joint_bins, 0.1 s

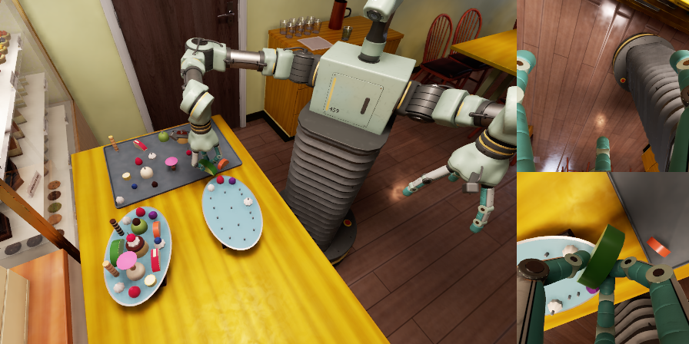R joints 103 57 -102 102 -117 106 12, 482 -334 137, -1 0 -100, -100 1 1, 14, tips 0 -23 146, 7 9 142, -6 9 142. L joints 130 59 -101 112 -109 130 -62, 392 311 311, 0 0 -100, 35 -94 0, 142, tips 0 82 147, 71 -41 147, -71 -41 147. Torso joints 334. Base. Camera 925 108 766, -59 -32 -74, -51 86 4

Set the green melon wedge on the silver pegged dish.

126 119 131 120 128 129 143 0 128 128 128 128 128 128 128 128 128 128 128 128 128 128 128 128 255 128 128 128 128 128 128 128 128 128 128 128 128 128
